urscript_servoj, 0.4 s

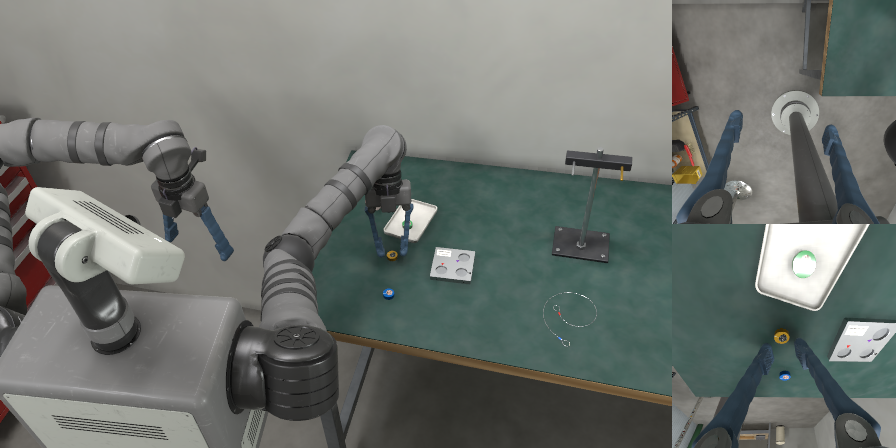R joints 65 -21 54 64 50 150 75, 587 -294 39, -29 -4 -96, 15 -99 0, 34. L joints 114 30 -100 117 -101 100 -144, 410 70 218, 0 0 -100, -30 -95 0, 124. Camera -468 -476 1180, 69 20 -70, 17 -98 -11
servoj([1.1268, -0.3718, 0.9432, 1.1139, 0.8707, 2.6094, 1.3034]) # right
rq_move(185) # right
servoj([1.9937, 0.5201, -1.7461, 2.0391, -1.7596, 1.7418, -2.5168]) # left
rq_move(0) # left

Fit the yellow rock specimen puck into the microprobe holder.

servoj([1.0917, -0.3568, 0.9099, 1.0987, 0.9322, 2.5987, 1.3456]) # right
